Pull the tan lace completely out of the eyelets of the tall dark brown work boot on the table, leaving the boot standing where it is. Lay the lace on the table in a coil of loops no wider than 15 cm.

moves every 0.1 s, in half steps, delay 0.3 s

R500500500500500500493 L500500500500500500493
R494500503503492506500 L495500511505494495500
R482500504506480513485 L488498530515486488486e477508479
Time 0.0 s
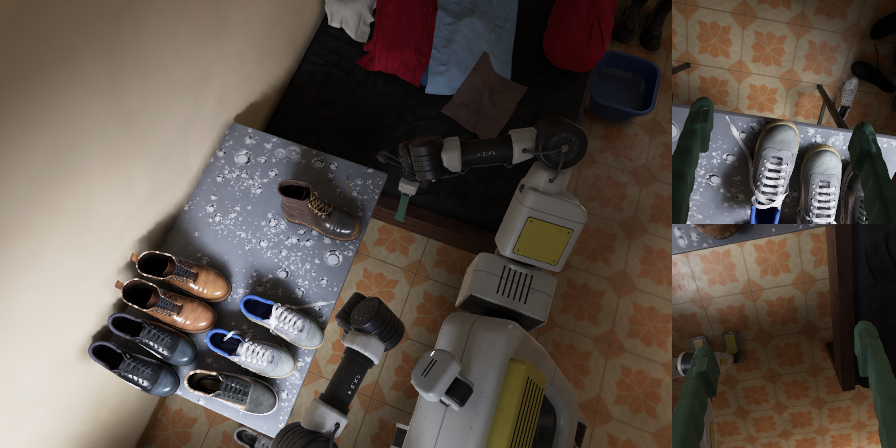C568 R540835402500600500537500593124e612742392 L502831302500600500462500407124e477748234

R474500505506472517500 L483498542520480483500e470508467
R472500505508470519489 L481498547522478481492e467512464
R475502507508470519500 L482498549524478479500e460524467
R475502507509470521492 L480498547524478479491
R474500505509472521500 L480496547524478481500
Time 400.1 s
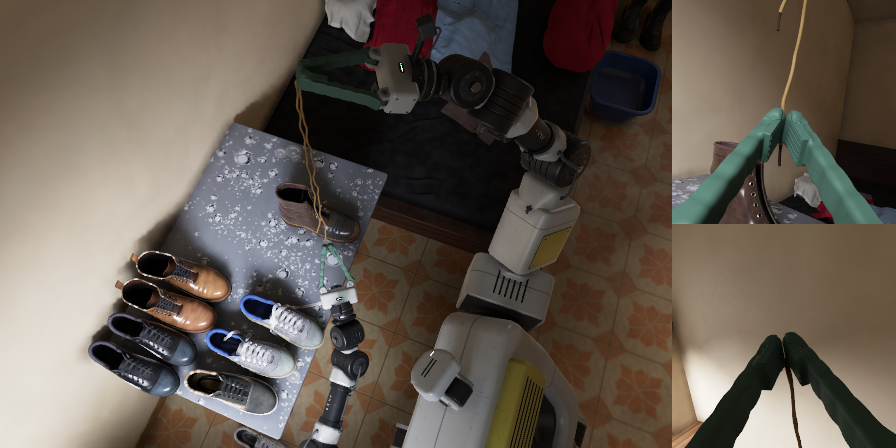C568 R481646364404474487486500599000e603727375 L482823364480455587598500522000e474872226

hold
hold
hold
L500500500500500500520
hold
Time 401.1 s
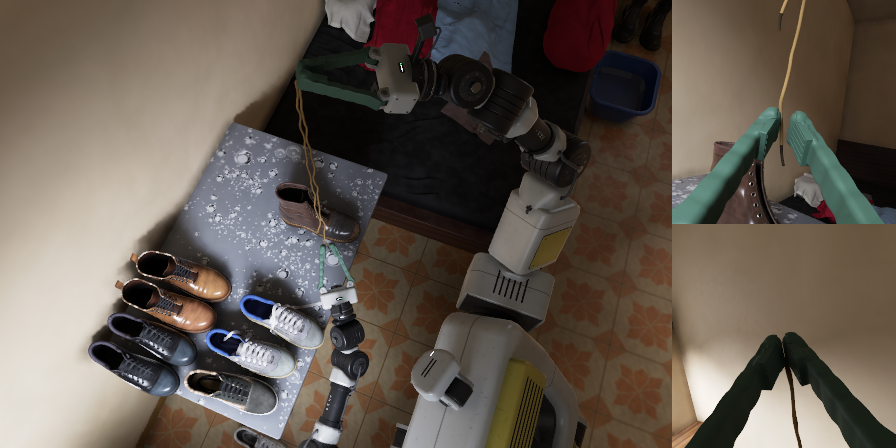C568 R481646364404474487486500599000e603727375 L482823364480455587598500522014e474872226

L500504500508500503500
L500506502515500504500
L500506502521500504500
L498506502521500504500
L498506502517498504500
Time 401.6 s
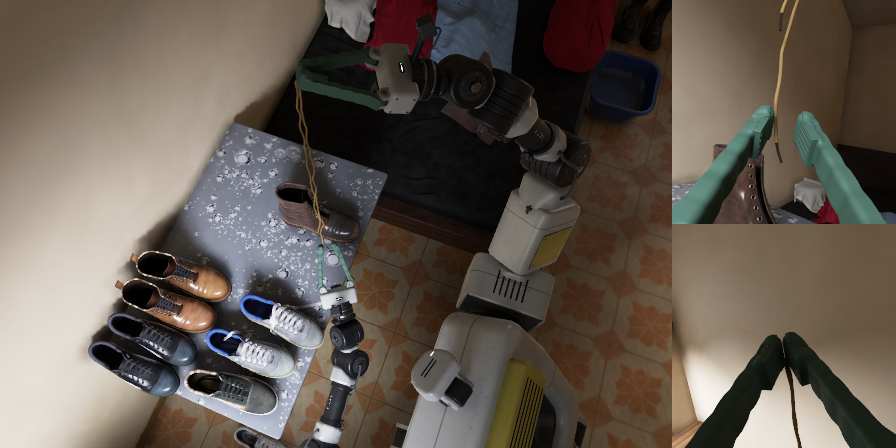C568 R481646364404474487486500599000e603727375 L482824364481451585598500522020e475873226

L500504500510498503500
L500502500506500501500
hold
hold
hold
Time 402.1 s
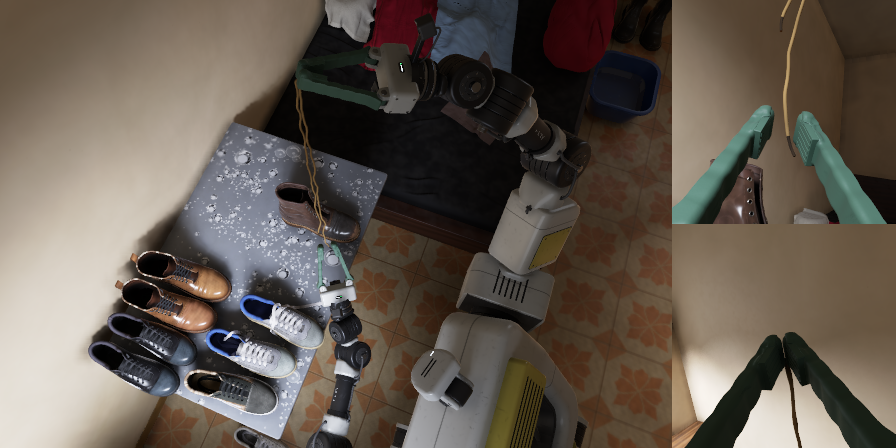C568 R481646364404474487486500599000e603727375 L482825364482439577597500523020e481876230

hold
hold
hold
hold
hold
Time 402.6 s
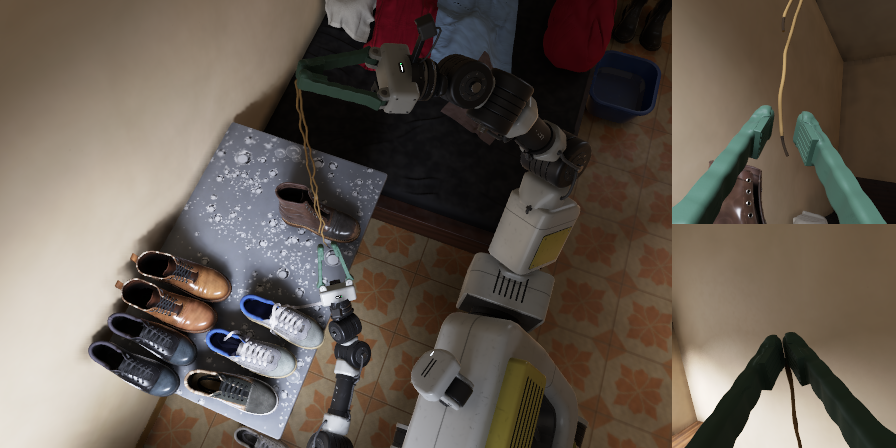C568 R481646364404474487486500599000e603727375 L482825364482438577597500522020e482876231

hold
hold
L498498504
L497498508
L497498508
L499498506
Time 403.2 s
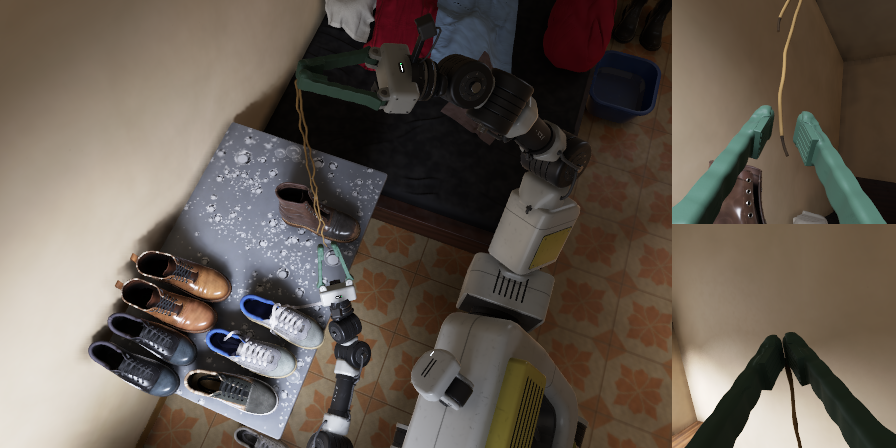C568 R481646364404474487486500599000e603727375 L482825364482438577597500522020e482876231

hold
hold
L498500500498500500480
hold
L500500500500500500500
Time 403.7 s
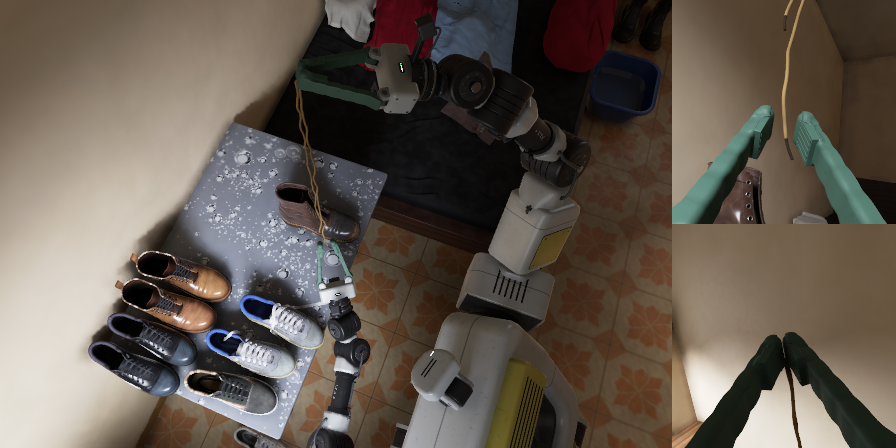C568 R481646364404474487486500599000e603727375 L481824366482438577597500522020e482876232

hold
hold
hold
hold
hold
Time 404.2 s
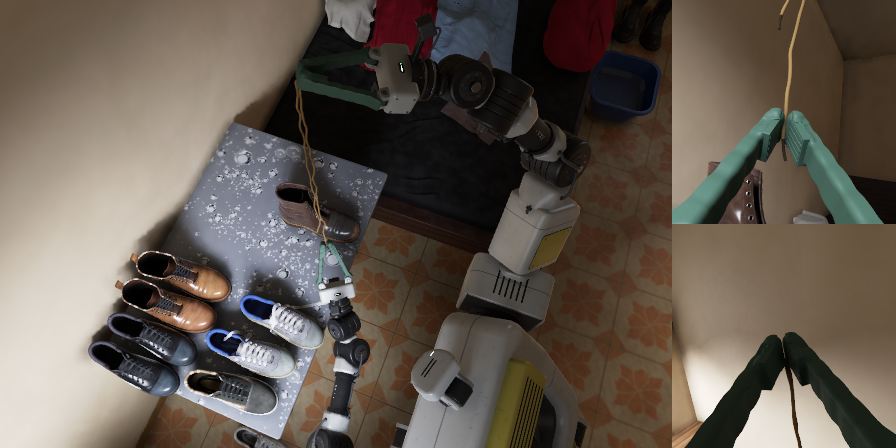C568 R481646364404474487486500599000e603727375 L481824366483439577597500522001e482875232

hold
hold
hold
hold
hold
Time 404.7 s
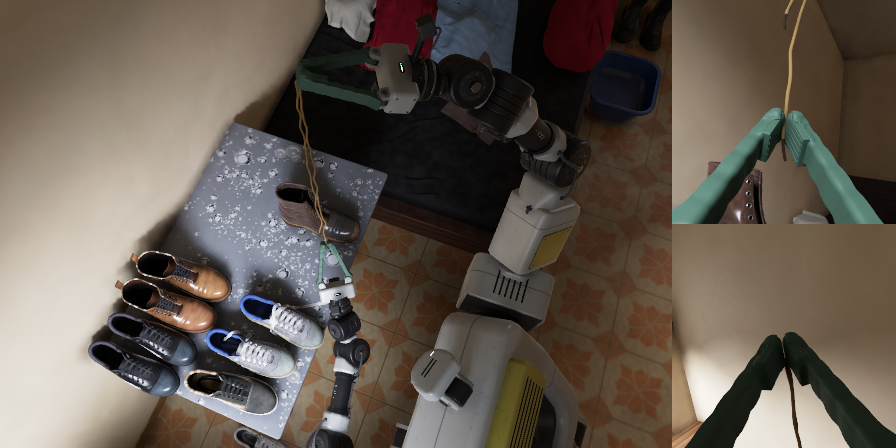C568 R481646364404474487486500599000e603727375 L481824366483439577597500522001e482875232

hold
hold
hold
hold
hold
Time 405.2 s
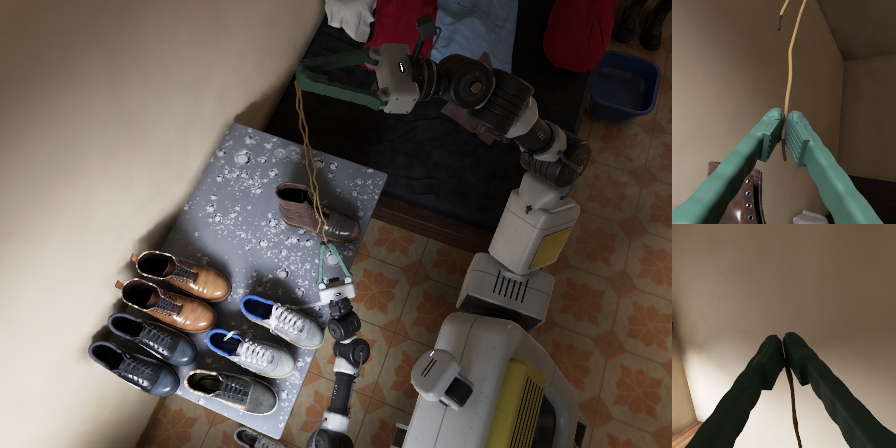C568 R481646364404474487486500599000e603727375 L481824366483439577597500522001e482875232

hold
hold
L500498498500500498500
L500488486501506488500
L503476471501514478500
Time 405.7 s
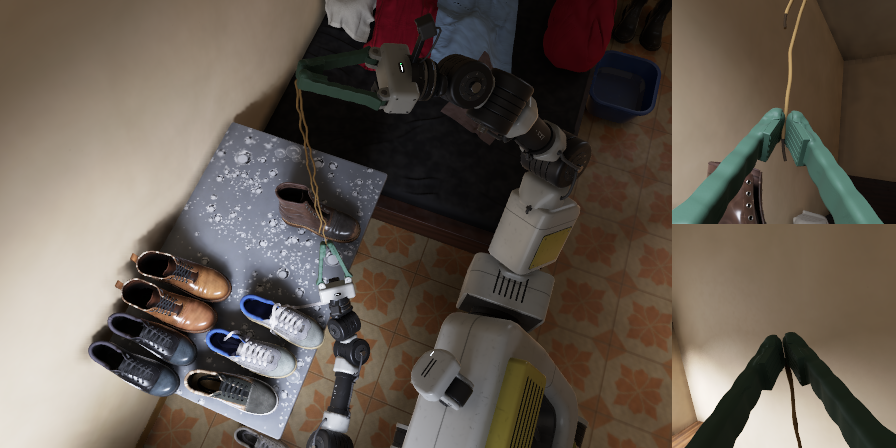C568 R481646364404474487486500599000e603727375 L481824366483439577597500522001e482875232

L503466461503518473500
L503462457505520471500
L503464459505520471500
R500502500 L501464460503518471500
R500504500 L503464459502520469500e487500473
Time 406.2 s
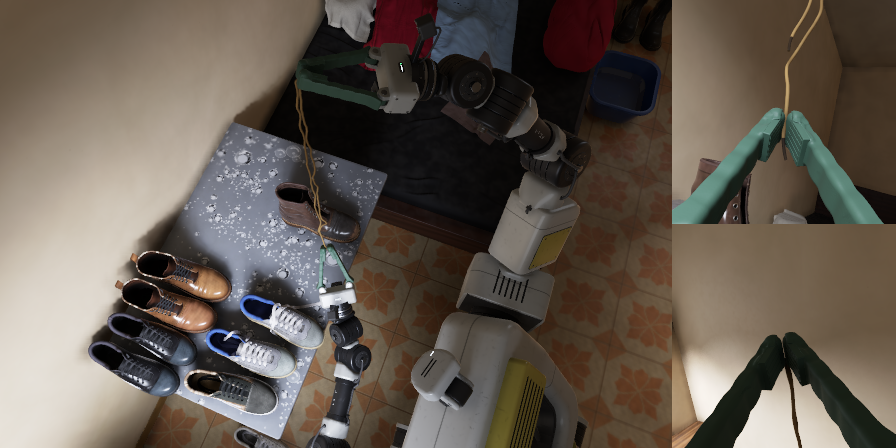C568 R481646364404474487486500599000e603727375 L482820361481440578598487514001e480877228

R498508500 L503464459504520469500
R496512502500498500500 L503464459505520471500
R497518504 L503464461503518471500
R495526505500496500500 L501464462503518471500
R494532503 L503464459505520471500
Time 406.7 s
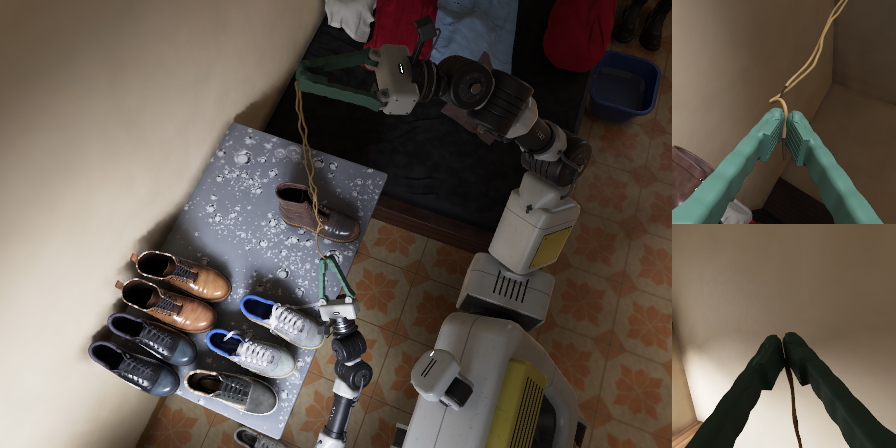C568 R480647364404474487486500599000e604727376 L482810350479444580591459496001e477878220

R493536505500496500500 L503464459505520471500
R492540503500494500500 L501464462502518469500
R491546505500494500500 L502464464502520469500
R491550507500494500500 L502462464503520471500e476484483
R489552507500494500500 L502460464503518471500e474480485
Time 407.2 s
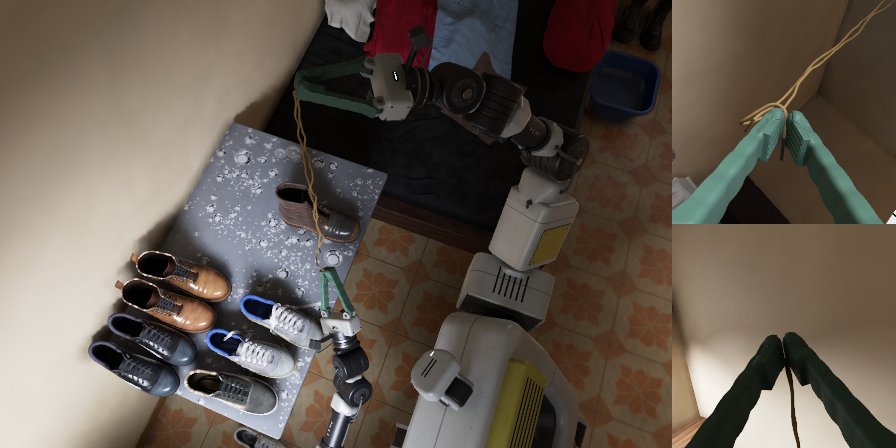C568 R479654365405474484483500599000e605732381 L483800339478447582575437479001e475878213

R489550507500494498500 L502460464505518471500e474478487
R489550507500494498500 L502460466505520471500e472474487
R491550505502492500500 L500456468503520471500e470470488
R489552505500492500500 L500448464502516469500e467462494
R489552507500494500500 L499440460504514469500
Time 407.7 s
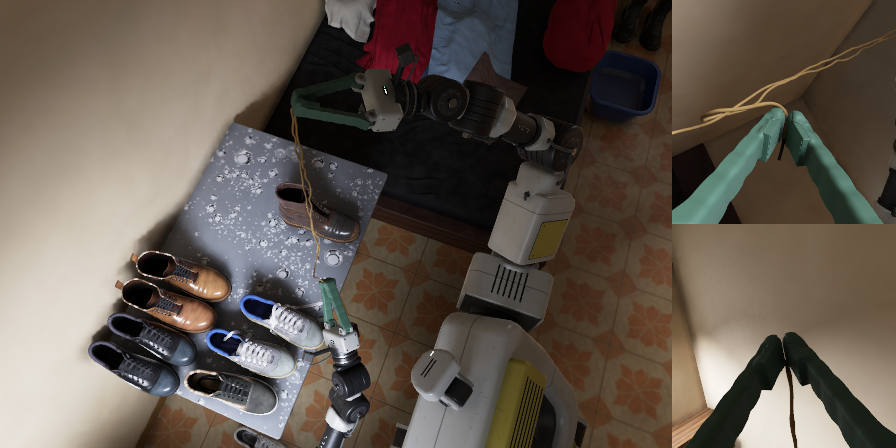C568 R476667367406474479478500598000e607739390 L484790329479451585549420466001e469874209

R491550505500494500500 L499436460506514469500
R491550505500494500500 L497434462504514467500
R489548507500494498500 L496436466504514469500
R491544505500494500500 L499438472505514473500
R492540503502494500500 L499442474503512475500e443384463
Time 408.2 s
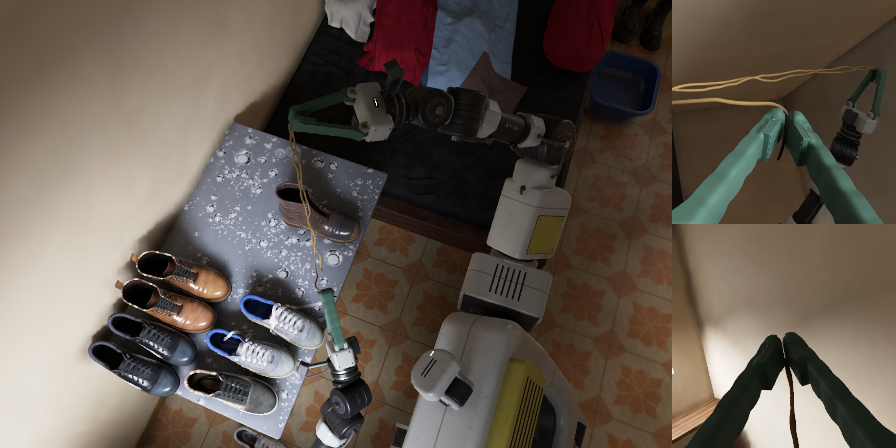C568 R474681368407474473472500596000e607747397 L484775319479454586519412457001e460864207

R492536503 L497448476503512475500e448374454
R494534503500496500500 L497452478503510477500e457372449
R493534505500494500500 L498454480503510477500e469368443
R493532507 L498454480502510480500e483362440
R494532503500496500500 L498456480502510480500e493368438
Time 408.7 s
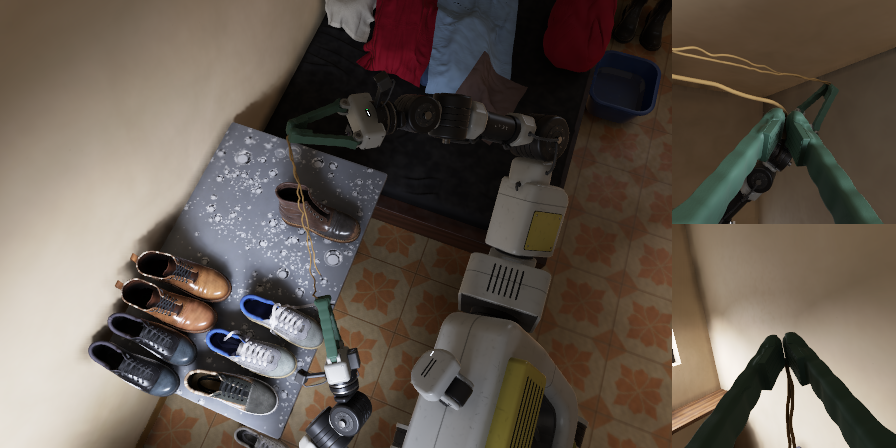C568 R471692369408474469468500595000e607754403 L483759311478456587491412454001e446837200

R494532501500496500500 L497454478503510477500e503370439
R493534505500496498500 L498452480503510477500
R493536505500496500500 L498450480501512478500
R493540505500494500500 L495444476503512473500
R491546505500494500500 L494436468502514469500
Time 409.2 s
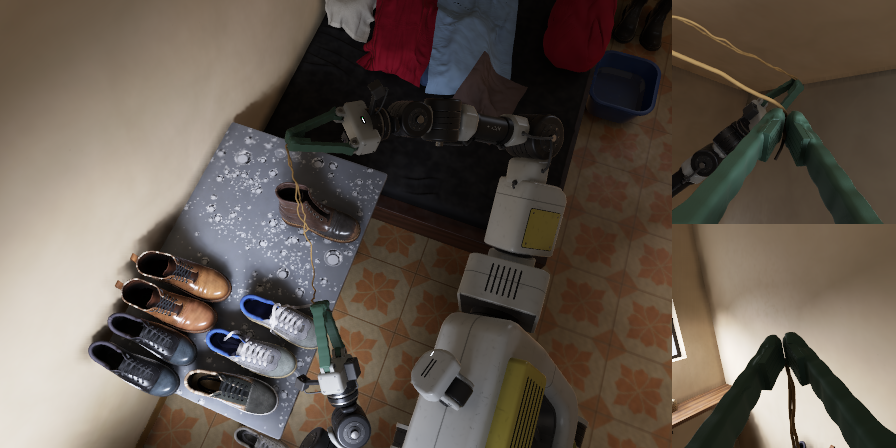C568 R469701370410474466465500593000e607759406 L482747305477458588470417452001e441803185

R491546505500494500500 L496430468504514467500
R491544505500494500500 L496428468504514465500
R491540505 L498428468504516465500e525454473
R493536505500496500500 L496428468504516467500e514476484
R494530503500496500500 L494428468504514467500e508482499
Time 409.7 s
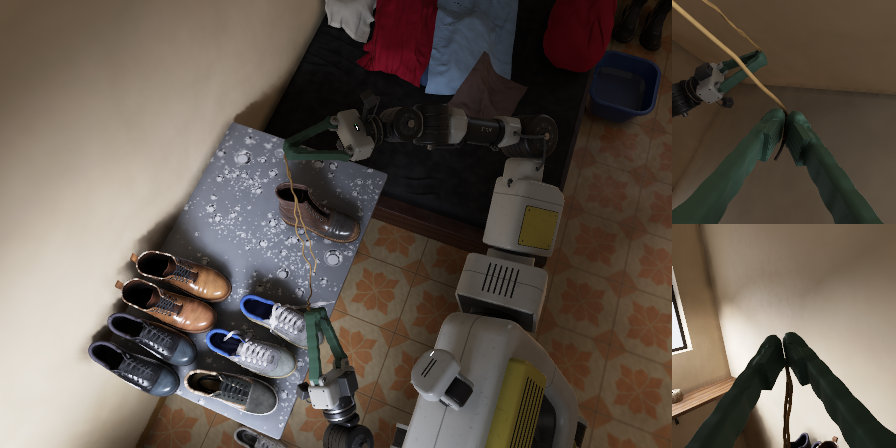C568 R467713372411474462460500592000e606765410 L481730298477460589446429454001e448778171

R496522502500496500500 L496428468504514467500e510478501
R496516502 L498428468504514467500e511478495
R498510502 L498428468506514467500e509480505
R498506500 L496432470506512469500e504484514
L497442474505512473500
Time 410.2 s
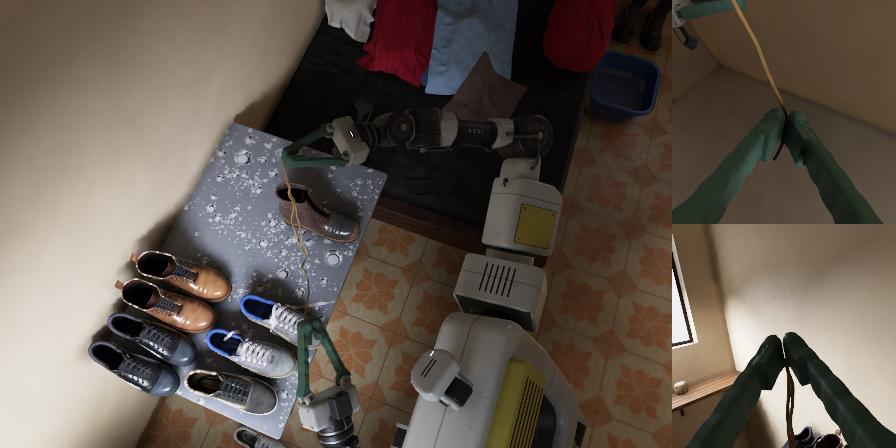C568 R465722373413474458457500590000e605769412 L480711289478464591421452461001e453770167

L498460482502508484500
L499482490501502494500
L500496498502500498500
hold
hold
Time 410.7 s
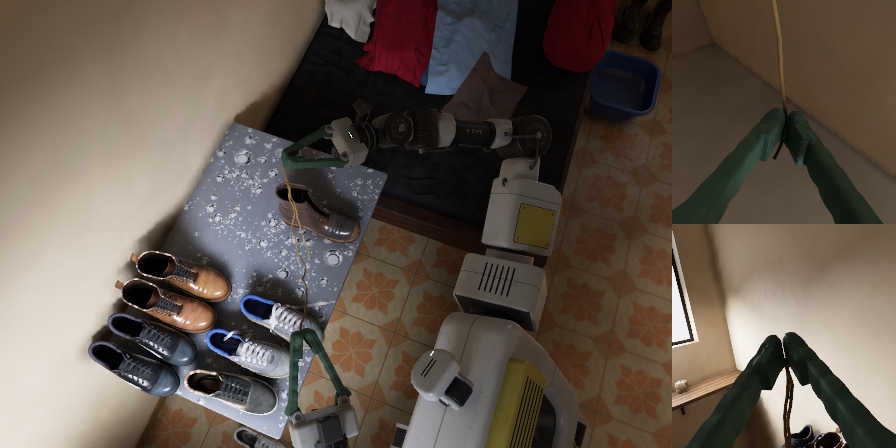C568 R465723373413474458457500590000e605770412 L480695282479466592408475470001e455765168

hold
hold
hold
hold
hold
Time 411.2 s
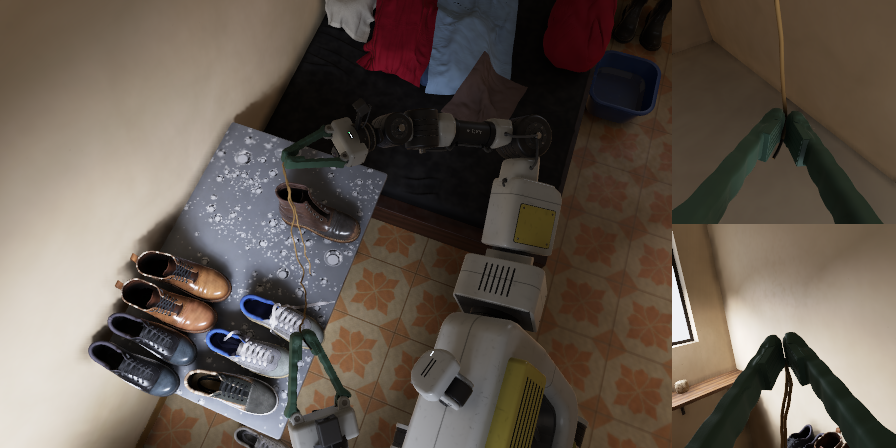C568 R465723373413474458457500590000e605770412 L480694282479466592408476470001e455765168

hold
hold
hold
hold
hold
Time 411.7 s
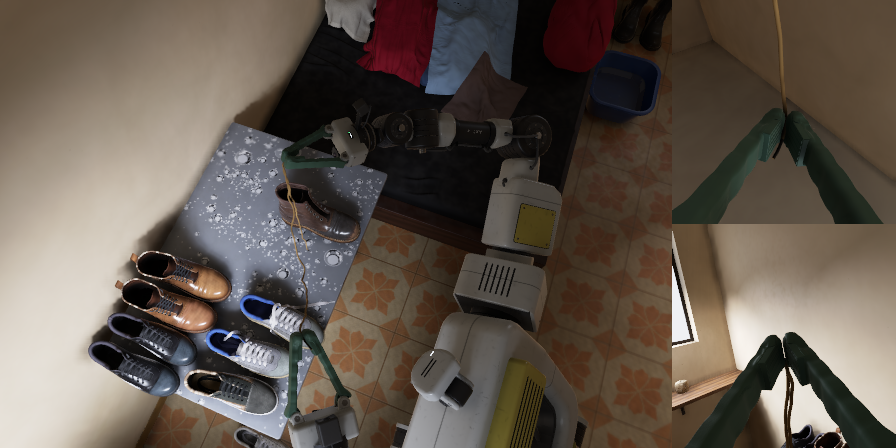C568 R465723373413474458457500590000e605770412 L480694282479466592408476470001e455765168

hold
hold
hold
hold
hold
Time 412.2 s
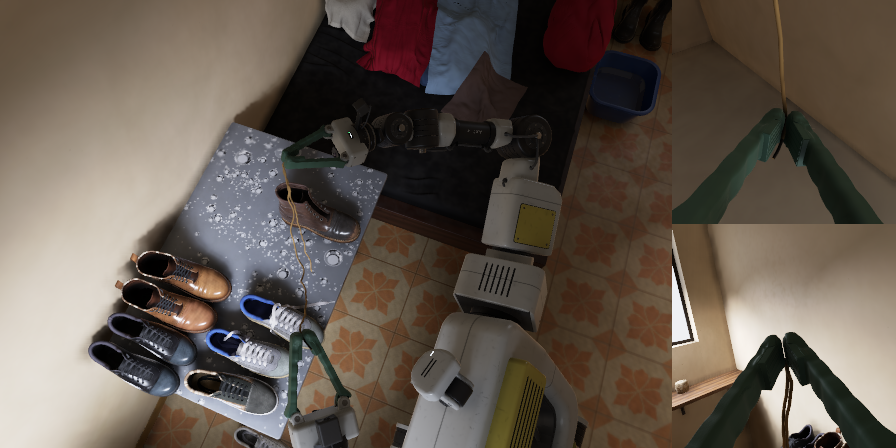C568 R465723373413474458457500590000e605770412 L480694282479466592408476470001e455765168

hold
hold
hold
hold
hold
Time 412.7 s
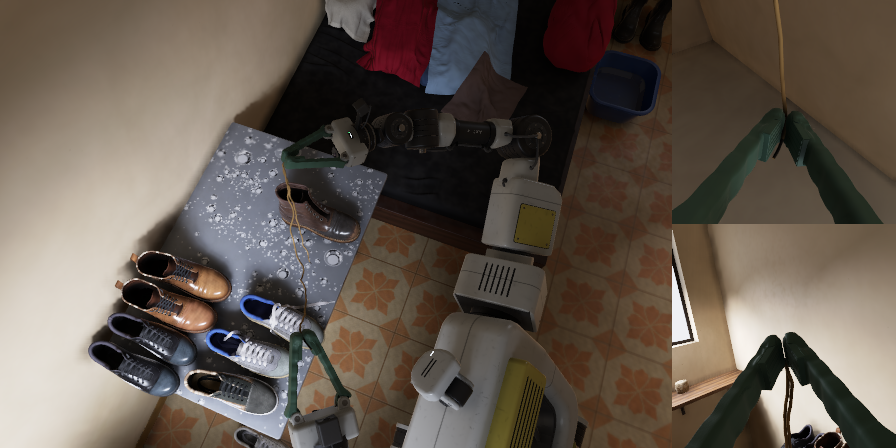C568 R465723373413474458457500590000e605770412 L480694282479466592408476470001e455765168

hold
hold
hold
hold
hold
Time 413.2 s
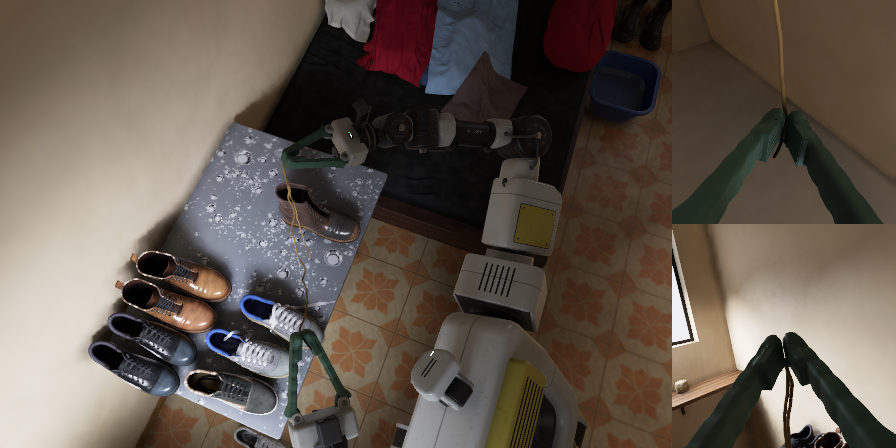C568 R465723373413474458457500590000e605770412 L480694282479466592408476470001e455765168

hold
hold
hold
hold
hold
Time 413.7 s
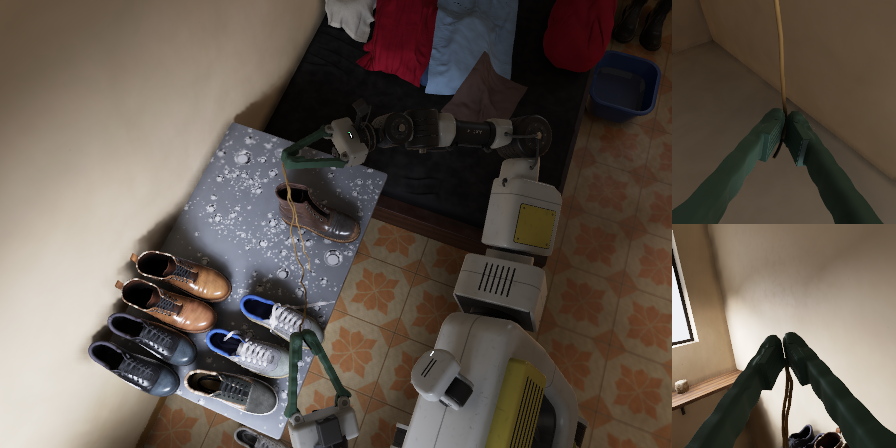C568 R465723373413474458457500590000e605770412 L480694282479466592408476470001e455765168

hold
hold
hold
hold
hold
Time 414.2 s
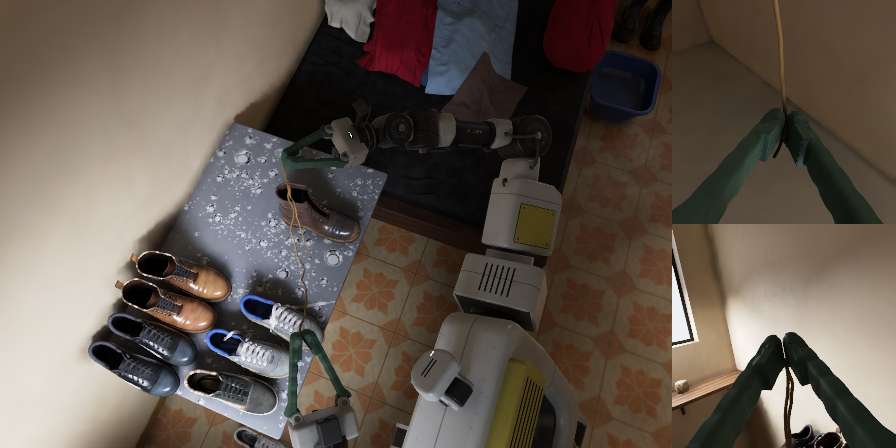C568 R465723373413474458457500590000e605770412 L480694282479466592408476470001e455765168

hold
hold
hold
hold
hold
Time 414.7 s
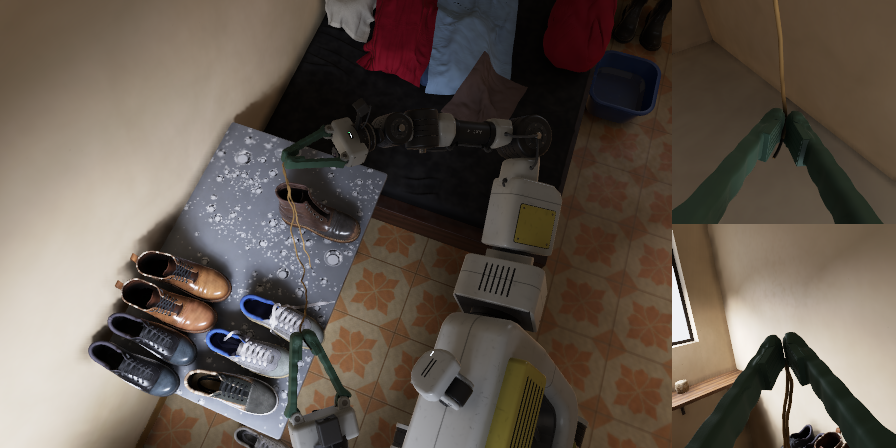C568 R465723373413474458457500590000e605770412 L480694282479466592408476470001e455765168

hold
hold
hold
hold
hold
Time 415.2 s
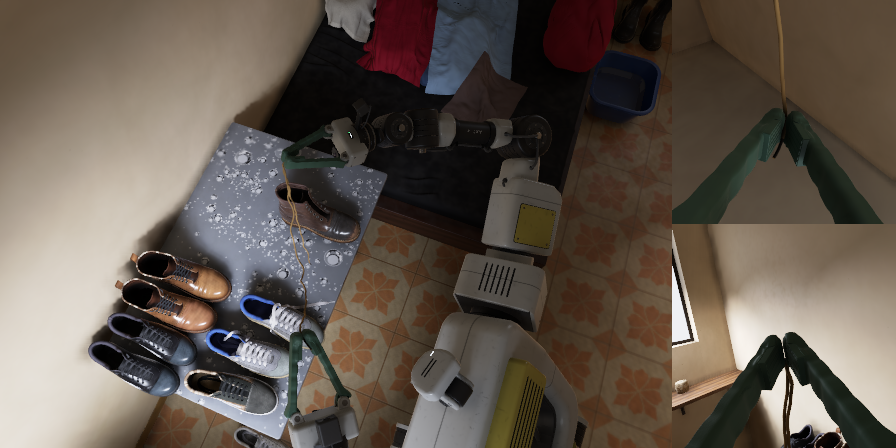C568 R465723373413474458457500590000e605770412 L480694282479466592408476470001e455765168

hold
hold
hold
hold
hold
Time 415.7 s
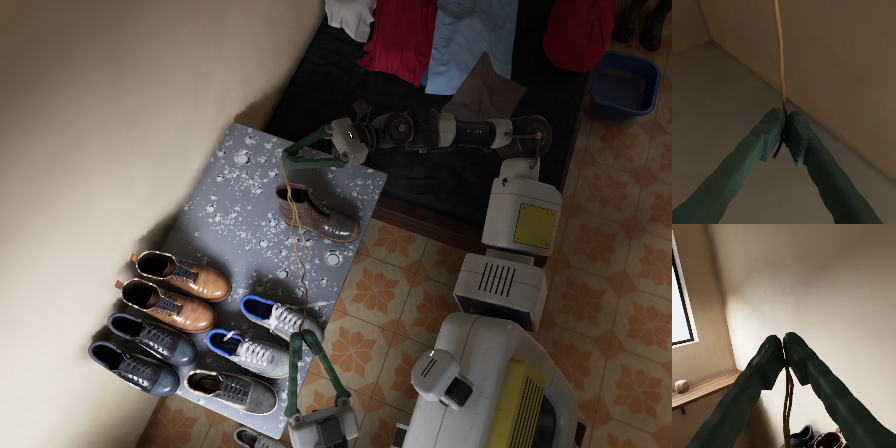C568 R465723373413474458457500590000e605770412 L480694282479466592408476470001e455765168

hold
hold
hold
hold
hold
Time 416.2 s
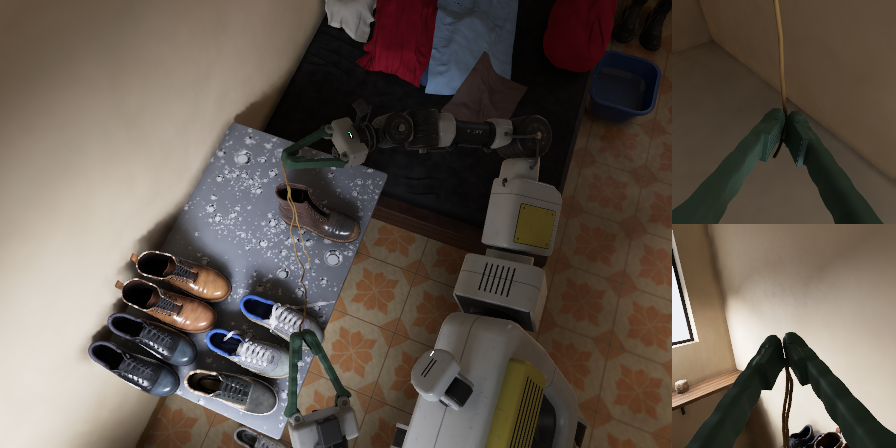C568 R465723373413474458457500590000e605770412 L480694282479466592408476470001e455765168

hold
hold
hold
hold
hold
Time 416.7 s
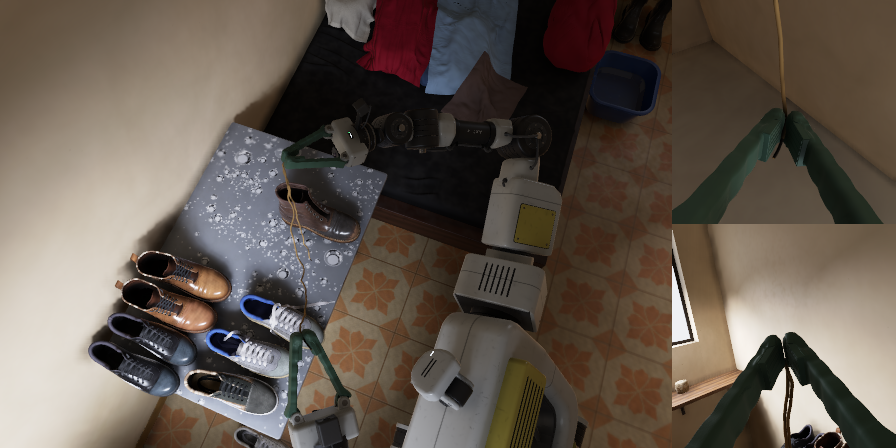C568 R465723373413474458457500590000e605770412 L480694282479466592408476470001e455765168

hold
hold
hold
hold
R500506500
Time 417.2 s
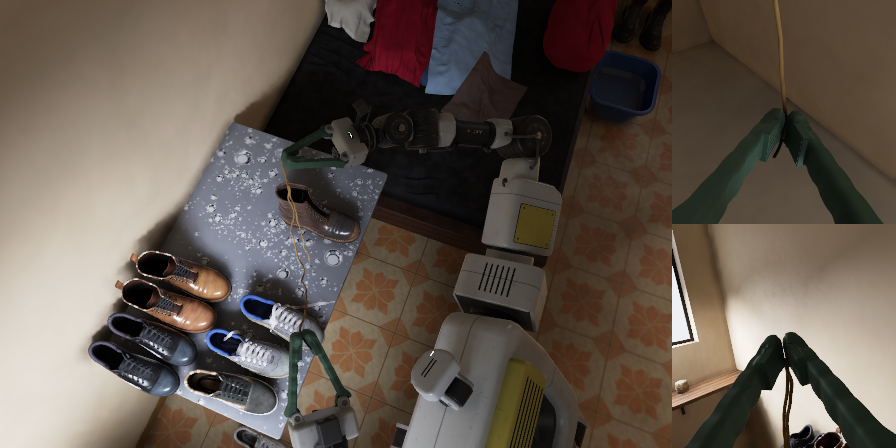C568 R465723373413474458457500590000e605770412 L480694282479466592408476470001e455765168

R500514500
R500520500
R500526500
R500534500
R502540502
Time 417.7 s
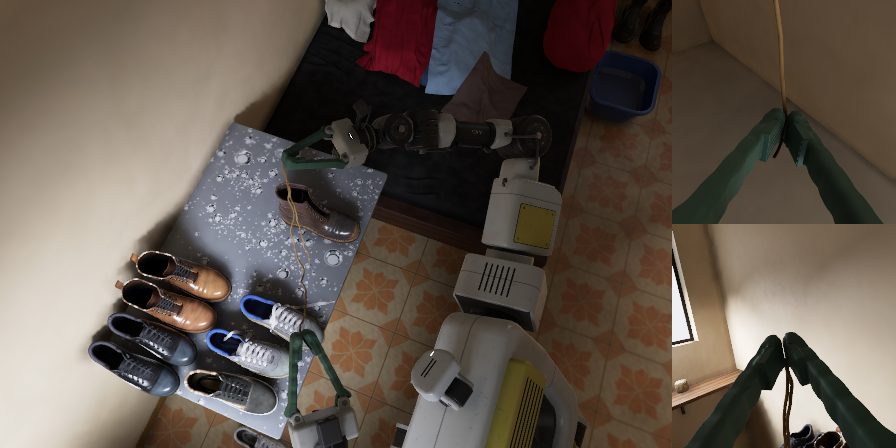C568 R465724373413474458457500590000e605771413 L480694282479466592408476470001e455765168

R516540512
R535538520
R557540517
R571542505
R573540489
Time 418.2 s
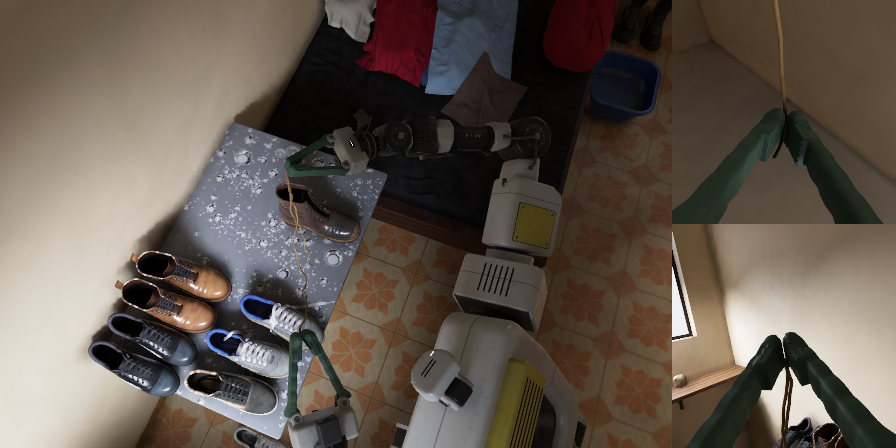C568 R466734374413474458457500590000e607776414 L479694282479466592408476470001e455765168

R564540476
R552540467
R544540462
R535538459
R529540458
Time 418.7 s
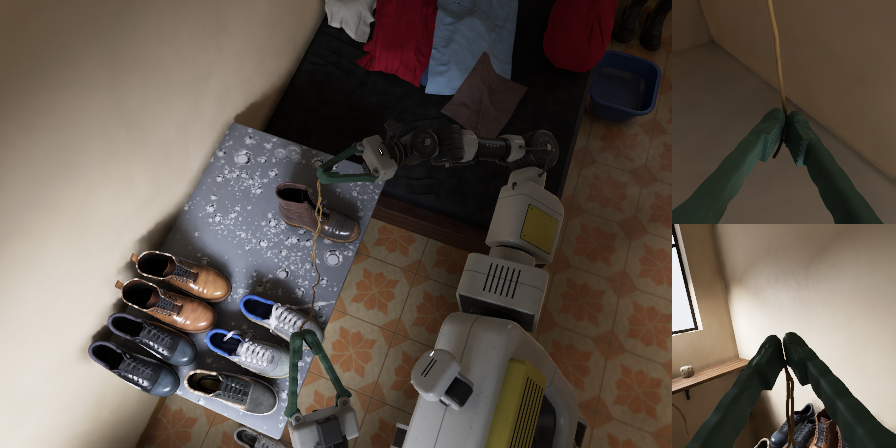C568 R483744374413474459457500590000e620798417 L480694282479466592408476470001e455765168

R523540455
R514540450
R501542443
R490540437
R481532440
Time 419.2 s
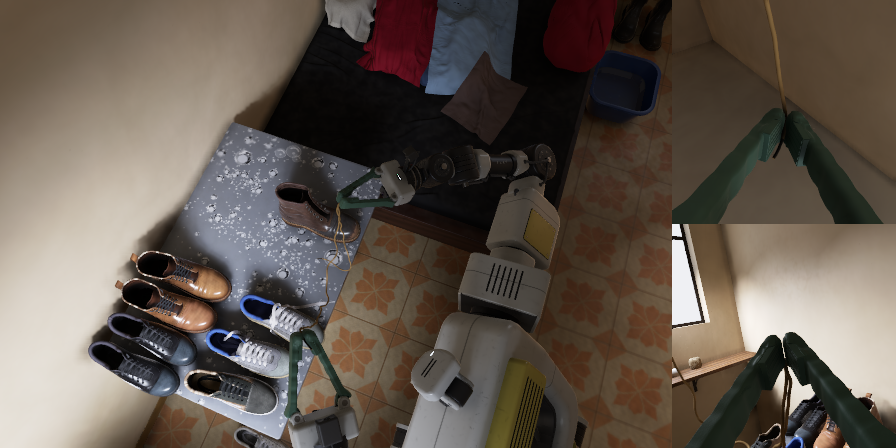C568 R493755363413474459457500590000e624813416 L480694282479466592408476470001e455765168

R470526449502498500500
R465522458
R466520468e463442507
R469516476e461460507
R467516478
